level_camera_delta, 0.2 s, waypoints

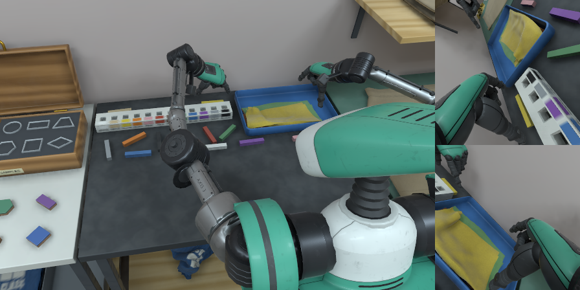R 305 674 905, -10 98 20, -43 -22 88, 72, tips 15 -12 123, 15 106 124, 6 43 74, -10 40 66, -21 39 60. L -10 726 960, -6 93 37, -99 -1 -16, 67, tips 15 9 124, 15 -103 125, 6 -43 75, -10 -40 66, -21 -39 60. Base. Camera 1593, 1 72 70, 100 -1 0

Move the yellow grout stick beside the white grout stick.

R500500500500500500499t500500500i500501500m501500500r500500501l500500500 L499508507499502500499t500500500i500500500m500500500r500500500l500500501 B500500500
